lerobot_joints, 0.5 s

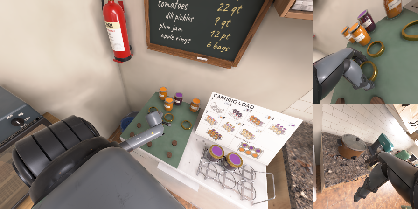R joints 75 134 -76 115 -90 57 -140, 429 -500 443, 2 -1 -100, 82 -57 2, 96, tips 17 -13 122, 29 106 123, 6 107 125, -18 107 121. L joints -12 24 -17 101 -12 -59 57, 471 338 24, -1 1 -100, -86 -51 0, 66, tips 17 -6 124, 27 -88 124, 6 -89 124, -13 -40 64. Torso joints 838. Base. Camera 110 51 740, 51 43 -75, 65 -76 0
{"right_j1.pos": 75.1, "right_j2.pos": 134.3, "right_j3.pos": -76.1, "right_j4.pos": 114.9, "right_j5.pos": -90.2, "right_j6.pos": 57.0, "right_j7.pos": -139.6, "right_grip.pos": 100, "right_thumb_x.pos": 16.8, "right_thumb_y.pos": -12.7, "right_thumb_z.pos": 121.9, "right_index_x.pos": 29.1, "right_index_y.pos": 106.0, "right_index_z.pos": 123.5, "right_middle_x.pos": 5.6, "right_middle_y.pos": 107.0, "right_middle_z.pos": 124.6, "right_ring_x.pos": -18.0, "right_ring_y.pos": 106.8, "right_ring_z.pos": 121.1, "left_j1.pos": -12.3, "left_j2.pos": 23.8, "left_j3.pos": -16.8, "left_j4.pos": 100.6, "left_j5.pos": -11.6, "left_j6.pos": -58.9, "left_j7.pos": 57.0, "left_grip.pos": 69, "left_thumb_x.pos": 16.7, "left_thumb_y.pos": -5.9, "left_thumb_z.pos": 123.5, "left_index_x.pos": 27.4, "left_index_y.pos": -88.3, "left_index_z.pos": 124.5, "left_middle_x.pos": 5.6, "left_middle_y.pos": -89.0, "left_middle_z.pos": 124.1, "left_ring_x.pos": -13.1, "left_ring_y.pos": -40.0, "left_ring_z.pos": 63.9, "t1.pos": 837.8, "forward.pos": 0.0, "left.pos": 0.0, "turn_left.pos": 0.0}

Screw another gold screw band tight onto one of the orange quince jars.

{"right_j1.pos": 75.0, "right_j2.pos": 134.1, "right_j3.pos": -76.1, "right_j4.pos": 114.7, "right_j5.pos": -90.2, "right_j6.pos": 57.0, "right_j7.pos": -139.6, "right_grip.pos": 100, "right_thumb_x.pos": 16.8, "right_thumb_y.pos": -12.7, "right_thumb_z.pos": 121.9, "right_index_x.pos": 29.1, "right_index_y.pos": 105.9, "right_index_z.pos": 123.5, "right_middle_x.pos": 5.6, "right_middle_y.pos": 107.0, "right_middle_z.pos": 124.6, "right_ring_x.pos": -18.0, "right_ring_y.pos": 106.8, "right_ring_z.pos": 121.1, "left_j1.pos": -9.4, "left_j2.pos": 21.8, "left_j3.pos": -15.0, "left_j4.pos": 102.5, "left_j5.pos": -12.6, "left_j6.pos": -66.6, "left_j7.pos": 58.9, "left_grip.pos": 53, "left_thumb_x.pos": 17.7, "left_thumb_y.pos": -22.1, "left_thumb_z.pos": 123.4, "left_index_x.pos": 26.4, "left_index_y.pos": -79.2, "left_index_z.pos": 124.5, "left_middle_x.pos": 5.6, "left_middle_y.pos": -79.9, "left_middle_z.pos": 124.0, "left_ring_x.pos": -13.2, "left_ring_y.pos": -40.0, "left_ring_z.pos": 59.1, "t1.pos": 837.8, "forward.pos": 0.0, "left.pos": 0.0, "turn_left.pos": 0.0}
